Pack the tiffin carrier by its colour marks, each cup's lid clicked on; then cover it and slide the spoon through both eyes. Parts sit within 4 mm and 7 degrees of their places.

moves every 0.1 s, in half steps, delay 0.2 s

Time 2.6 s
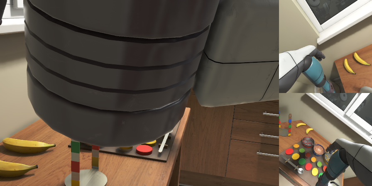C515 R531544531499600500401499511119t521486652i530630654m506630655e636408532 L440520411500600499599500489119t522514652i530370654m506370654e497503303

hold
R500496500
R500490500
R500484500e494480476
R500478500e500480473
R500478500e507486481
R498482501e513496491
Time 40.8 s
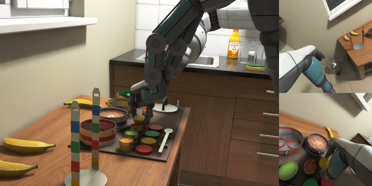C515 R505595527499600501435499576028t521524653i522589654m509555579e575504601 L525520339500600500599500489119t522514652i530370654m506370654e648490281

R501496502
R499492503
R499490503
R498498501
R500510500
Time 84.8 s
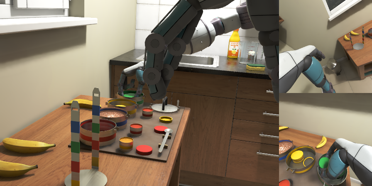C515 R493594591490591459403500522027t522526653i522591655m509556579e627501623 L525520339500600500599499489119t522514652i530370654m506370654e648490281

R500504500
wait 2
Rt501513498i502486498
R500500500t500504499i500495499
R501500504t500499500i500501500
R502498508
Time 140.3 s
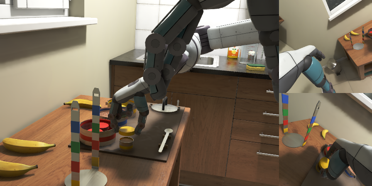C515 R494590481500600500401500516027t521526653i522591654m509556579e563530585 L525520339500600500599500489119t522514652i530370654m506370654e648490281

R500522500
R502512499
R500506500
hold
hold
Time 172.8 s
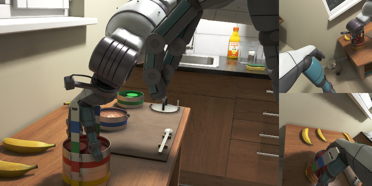C515 R469582434503600495448506585119t522479648i530635650m506634652e528492511 L525520339500600500599500489119t522514652i530370654m506370654e648490281

R500484500
R501468504
R502446512e505460517
R503424529500502500500
R505410549
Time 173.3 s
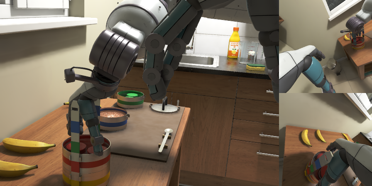C515 R469577435503600495448506585119t522481649i530635651m506635652e528490512 L525520339500600500599499489119t522514652i530370654m506370654e648490281

R509414568500504500500e518446570
R510418585e523444581
R514430596501504497500e528452588
R514446605501504497500e532464595
R514474611502504499500e535478598
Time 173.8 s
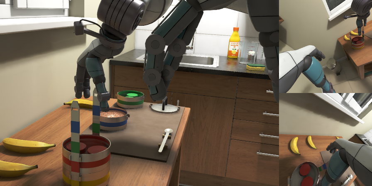C515 R472553454502600495450505587119t522481649i530635651m506635652e534473533 L525520339500600500599500489119t522514652i530370654m506370654e648490281

R515500615502506499500e538492599
R516516617e538502595
R516528619501504497500e540514594
R517532620499506498500e546512592
R517534620500506500500e549514587
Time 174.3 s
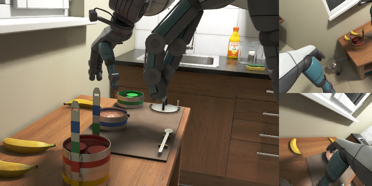C515 R477553486502600496454505588119t522481649i530635651m506635652e544471559 L525520339500600500599500489119t522514652i530370654m506370654e649490281

R517534620502504499500e552518586
R516532619502504499500e556520583
R517534620502506499500e558518578
R518534618500506500500e561520575
R516532619500504500500e564516570
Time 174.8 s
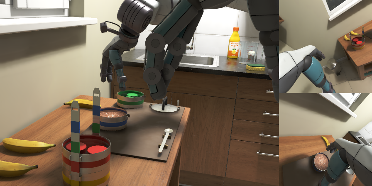C515 R482562519502600496458505591119t522481649i530635651m506635652e559476583 L525520339500600500599500489119t522514652i530370654m506370654e648490281

R517532620502504499500e565520566
R517532620502506499500e565520561
R518532618501506502500e569520558
R516532619501504502500e567522552
R519534620502504499500e568524550
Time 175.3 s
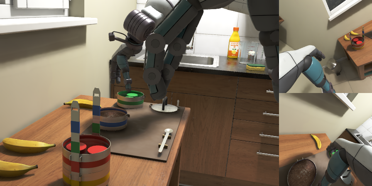C515 R486571552502600495462505592119t522481649i530635651m506635652e578481601 L525520339500600500599500489119t522514652i530370654m506370654e648490281

R517530620502506499500e564522543
R517532620501506502500e563524539
R517532612501504502500e558516532
R515532600503504501500
R512528578
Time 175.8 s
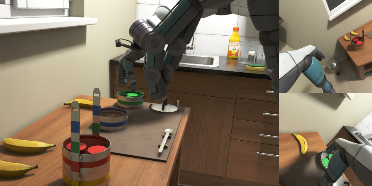C515 R491580584502600495466505594119t522481649i530635651m506635652e595487612 L525520339500600500599500489119t522514652i530370654m506370654e649490281

R506518553501502502500
R505516528500502500500
R502512512
hold
R499502498
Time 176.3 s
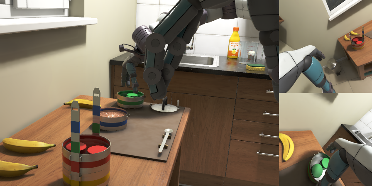C515 R493586597502600496468505595119t522481649i530635651m506635652e601491615 L525520339500600500599500489119t522514652i530370654m506370654e648490281

hold
hold
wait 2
R500502500
R500508500500502500500
R500518500
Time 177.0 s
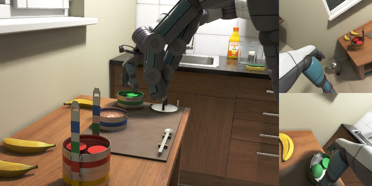C515 R493586597502600496468504595119t522481649i530635651m506635652e600491615 L525520339500600500599500489119t522514652i530370654m506370654e648490281

R500524500500502500500e488500495
R500528500
R500526500t500501501i500497502m500499501
R502520499t500505503i500494503m500496503
R500510500t500508504i500491504m500492503e503512501
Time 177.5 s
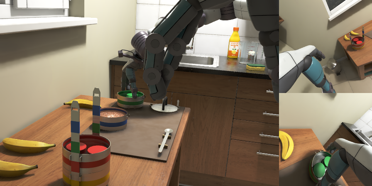C515 R493592597502600496469504595119t522481649i530635651m506635652e598492614 L525520339500600500599499489119t522514652i530370654m506370654e648490281

Rt500510503i500489502m500490501e503510501
Rt500511502i500491501m500489500
Rt500502501i500501500m500500501
Rt500513503i500495502m500498501
Rt500524505i499486504m500494501
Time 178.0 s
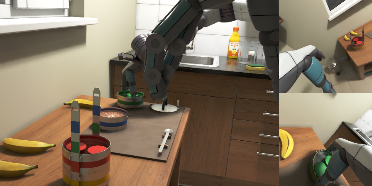C515 R493594597502600496469504595115t522489652i530624654m506625654e598494614 L525520339501600500599499489119t522514652i530370654m506370654e649489281

Rt500529504i499481504m500490500
Rt500531504i499479504m500487500
Ri499477504
R499502498
R499494490i499479503
R497484478500494500500
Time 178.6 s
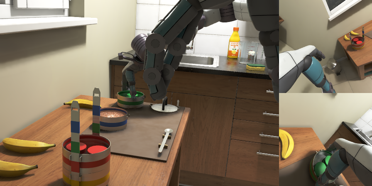C515 R493593597501600496469505595113t521491653i530625655m505625654e598493614 L525520339500600500599500489119t522514652i530370654m506370654e649489281

R491462457501488502500
R486440437500482500500
R484430417500478500500e482472491
R482430403500474500500e474468483
R479436393499470498500e469472482
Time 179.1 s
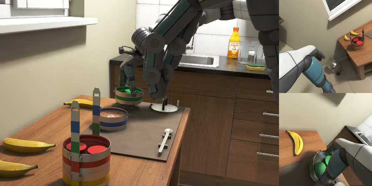C515 R490582583501600496458504590113t521491653i530623655m505624654e597490613 L525520339500600500599499489119t522514652i530370654m506370654e648489281

R478444391499468498500e464476478
R479450387500468500500e458474473
R481456386499470498500e455474470
R478450385497470499500e454470466
R478454385497468499500e453472464
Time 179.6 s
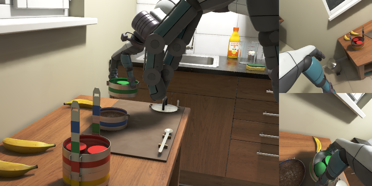C515 R485568553503600497433504574113t521491653i530623655m505624654e586482607 L525520339501600499599499489119t522514652i530370654m506370654e648490281

R478452385498468501500e451468459
R478452385498468501500e450468455
R478454385499468498500e450478455
R479454387500468500500e451476452
R479454387498468501500e452474448
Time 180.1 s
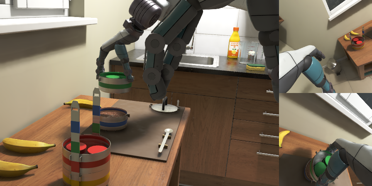C515 R479555522505600498414505551113t521491653i530623655m505624654e572475595 L525520339500600499599499489119t522514652i530370654m506370654e648490281

R478450385498468501500e453472445
R480454385497468499500e455476445
R478454385497468499500e456476440
R477454388500470500500e455480437
R478454385498470501500e456482434
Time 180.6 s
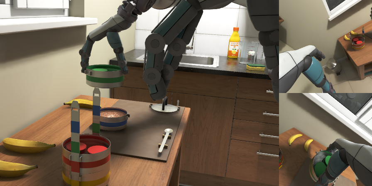C515 R473543490506600500403506522113t521491653i530623655m505624654e559467579 L525520339501600499599499489119t522514652i530370654m506370654e648490281

R480458385498468501500e458486434
R480466383498468501500e459488429
R477476381498468501500e458496425
R477484381498466501500e457506423
R479492393500470500500e463508428
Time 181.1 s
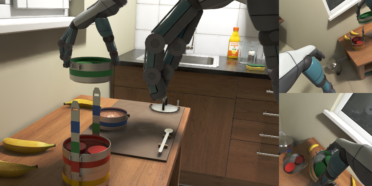C515 R467533458506600501400506492113t521491653i530623655m505624654e547464559 L525520339501600499599499489119t522514652i530370654m506370654e648490281

R482498409498476501500e470510438
R488504437498482501500
R495506464498490501500
R498504486498496501500
R499504498
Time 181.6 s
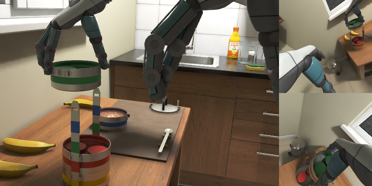C515 R463533436506600503404507472113t522491653i530623655m505624654e539466544 L525520339501600500599499489119t522514652i530370654m506370654e648490281

hold
hold
hold
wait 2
R500500500501500502500
R501504497
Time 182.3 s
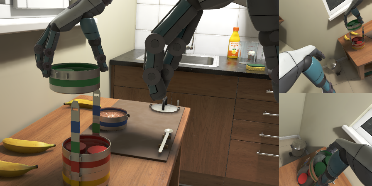C515 R463533436506600502404507471113t522491653i530623655m505624654e539467544 L525520339500600500599499489119t522514652i530370654m506370654e648490281

R506512494
R513520489500498500500
R522528489
R529532491e498506501
R529532493e500500500
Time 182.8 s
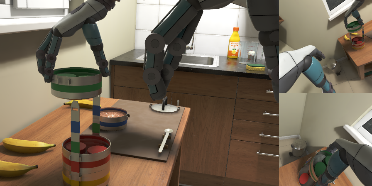C515 R465538434505600502405506470113t522491653i530623655m505624654e538469544 L525520339500600500599499489119t522514652i530370654m506370654e648490281

R523532495e497508499
R515538495e496516499
R506544498
R502558499
R501572502
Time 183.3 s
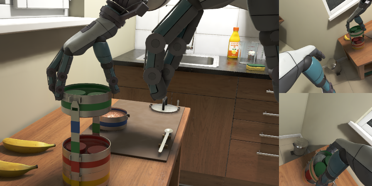C515 R470548433505600502405506470113t522491653i530623655m505624654e537472544 L525520339500600500599500489119t522514652i530370654m506370654e648490281

R500574500i499481503m501488501e489538491
R500568500e491530492
R502550499
R502534499
R500512500501500502500
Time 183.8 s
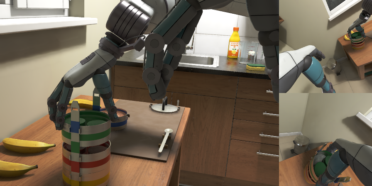C515 R470566433506600503405506471113t522491653i530623655m506624655e535480543 L525520339501600500599499489119t522514652i530370654m506370654e648490281

R503508501
R502504499
hold
hold
Rt500523504i499486503m501491501
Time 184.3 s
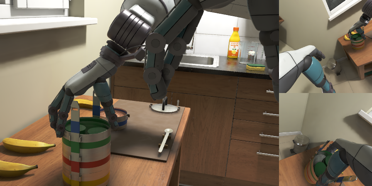C515 R470569433504600503405505471113t521490653i530623655m506624655e535484542 L525520339500600500599500489119t522514652i530370654m506370654e648490281

R500502500t500508502i500495501m500497500
Rt500499500i500500501m500501500
Ri500501500
Rm500501500
Rt500501500m500501500
Rt500498500i500501500m500503501
Rt500494498i500505498m500507499
Rt500491496i500511495m500508497
Rt500494497i500513494
Ri500512493
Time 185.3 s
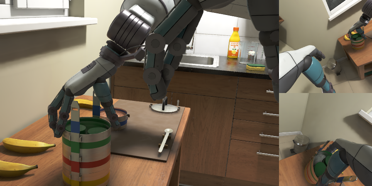C515 R470569433505600503405505471119t521485651i530628654m505629655e535484542 L525520339500600500599500489119t522514652i530370654m506370654e648490281

R500494500t500501500i500505497
R500484500i500498500
R500470506i500496502
R502454518e512470519
R502444539500498500500t500501500e521464540
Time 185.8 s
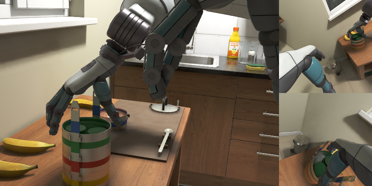C515 R470567433505600503405506470119t521481649i530637650m505635652e535482543 L525520339500600500599499489119t522514652i530370654m506370654e648490281

R505446563500496500500e529470560
R506466586500496500500e537484578
R507492601500494500500t500499500e542500587
R509518608499494498500t500499500e548510594
R508530611499494498500e549520589
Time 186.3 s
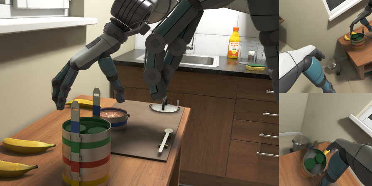C515 R472556449504600503405505468119t521482649i530635651m505635652e544476560 L525520339500600500599500489119t522514652i530370654m506370654e648490281

R508538611500494500500e552526586
R510544612500494500500e555526581
R510544612499494498500e558524576
R508538611500494500500e558522572
R508542611500494500500e562528569
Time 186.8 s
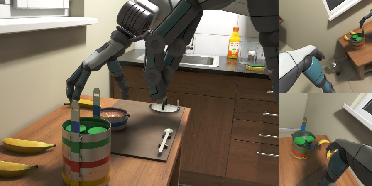C515 R474565479504600503408505462119t521481649i530635651m505635652e559483584 L525520339500600500599500489119t522514652i530370654m506370654e649490281

R508540611500494500500e562524562
R510542612499494498500e562518556
R510540610497494499500e563522554
R508540604498494501500e559522546
R508540592500496500500
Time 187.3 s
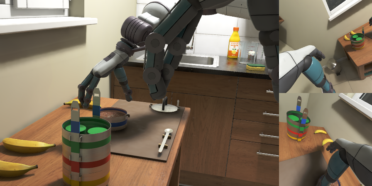C515 R477575507504600502410504457119t521481649i530635651m505635652e572488598 L525520339500600500599500489119t522514652i530370654m506370654e649489281

R503528570500496500500
R504526545
R501518523
R500510508
R501504502
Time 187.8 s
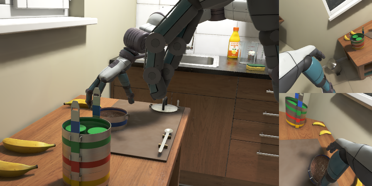C515 R479585529503600501412504453119t521481649i530635651m505635652e585494607 L525520339500600500599500489119t522514652i530370654m506370654e648490281

hold
hold
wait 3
R500504500
R500510500
R499518498
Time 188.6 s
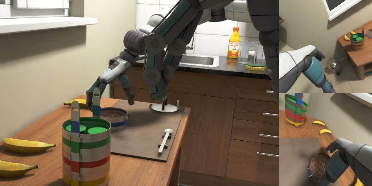C515 R479586530504600502412504453119t521481649i530635651m505635652e585494607 L525520339500600500599500489119t522514652i530370654m506370654e648490281

R499524498e495502497
R500526500
R502524499t500503501i500497501m500498501
R502516499t500507503i500494503m500495503
R500510500t500509504i500491504m500492503
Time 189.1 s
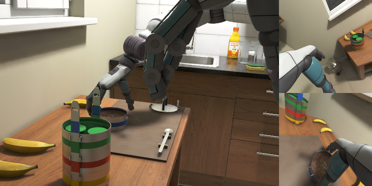C515 R479592530504600502412504453119t521481649i530634651m505635652e583496606 L525520339500600500599499489119t522514652i530370654m506370654e648490281

Rt500511503i500490503m500490502
Rt500507501i500498500m500497500
Rt500506502i500497501
Rt501518505i499491503m500497501
Rt501528505i499482504m501491501
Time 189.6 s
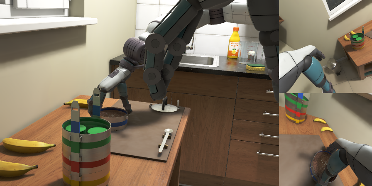C515 R479593530504600502412504453119t521489652i530628654m505628654e583496606 L525520339500600500599500489119t522514652i530370654m506370654e648490281

Rt501528504i499480504
Rt501530504i499477504m501488500
Rt500530504
R499500498t500531504i499480504
R497494490500504500500
